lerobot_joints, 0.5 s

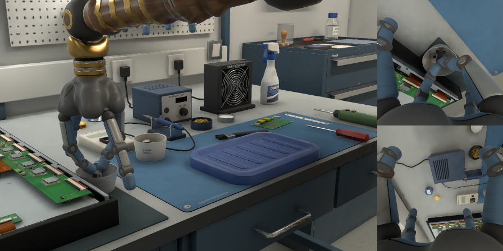R joints 52 90 -81 89 90 -99 -44, 747 -359 1090, -1 0 -100, 17 99 0, 195, tips 0 -110 179, 109 0 179, 0 109 179, -109 0 179. L joints 37 78 -97 77 80 -81 87, 791 227 856, 0 0 -100, -71 -70 0, 3, tips 0 12 178, 116 0 177, 1 -11 178, -121 0 175. Torso joints 330. Camera 544 1024 1168, 8 -96 -27, -100 -8 -1
{"right_j1.pos": 51.9, "right_j2.pos": 90.1, "right_j3.pos": -81.3, "right_j4.pos": 88.5, "right_j5.pos": 89.7, "right_j6.pos": -98.8, "right_j7.pos": -43.7, "right_grip.pos": 100, "right_thumb_x.pos": 0.0, "right_thumb_y.pos": -109.6, "right_thumb_z.pos": 178.9, "right_index_x.pos": 109.4, "right_index_y.pos": 0.0, "right_index_z.pos": 179.0, "right_middle_x.pos": 0.0, "right_middle_y.pos": 109.4, "right_middle_z.pos": 179.0, "right_ring_x.pos": -109.4, "right_ring_y.pos": 0.0, "right_ring_z.pos": 179.0, "left_j1.pos": 36.7, "left_j2.pos": 78.5, "left_j3.pos": -96.7, "left_j4.pos": 77.4, "left_j5.pos": 79.8, "left_j6.pos": -80.9, "left_j7.pos": 86.7, "left_grip.pos": 1, "left_thumb_x.pos": 0.0, "left_thumb_y.pos": 11.6, "left_thumb_z.pos": 178.2, "left_index_x.pos": 115.8, "left_index_y.pos": 0.0, "left_index_z.pos": 176.8, "left_middle_x.pos": 1.0, "left_middle_y.pos": -10.8, "left_middle_z.pos": 178.0, "left_ring_x.pos": -121.3, "left_ring_y.pos": 0.0, "left_ring_z.pos": 175.3, "t1.pos": 329.8}

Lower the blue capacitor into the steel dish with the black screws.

{"right_j1.pos": 52.0, "right_j2.pos": 90.1, "right_j3.pos": -81.3, "right_j4.pos": 88.6, "right_j5.pos": 89.7, "right_j6.pos": -98.8, "right_j7.pos": -43.6, "right_grip.pos": 100, "right_thumb_x.pos": 0.0, "right_thumb_y.pos": -109.6, "right_thumb_z.pos": 178.9, "right_index_x.pos": 109.4, "right_index_y.pos": 0.0, "right_index_z.pos": 179.0, "right_middle_x.pos": 0.0, "right_middle_y.pos": 109.4, "right_middle_z.pos": 179.0, "right_ring_x.pos": -109.4, "right_ring_y.pos": 0.0, "right_ring_z.pos": 179.0, "left_j1.pos": 36.8, "left_j2.pos": 78.7, "left_j3.pos": -96.5, "left_j4.pos": 77.6, "left_j5.pos": 79.8, "left_j6.pos": -81.1, "left_j7.pos": 86.8, "left_grip.pos": 1, "left_thumb_x.pos": 0.0, "left_thumb_y.pos": 13.2, "left_thumb_z.pos": 178.2, "left_index_x.pos": 136.4, "left_index_y.pos": 0.0, "left_index_z.pos": 165.6, "left_middle_x.pos": 0.0, "left_middle_y.pos": -12.8, "left_middle_z.pos": 178.0, "left_ring_x.pos": -140.7, "left_ring_y.pos": 0.0, "left_ring_z.pos": 161.8, "t1.pos": 329.9}
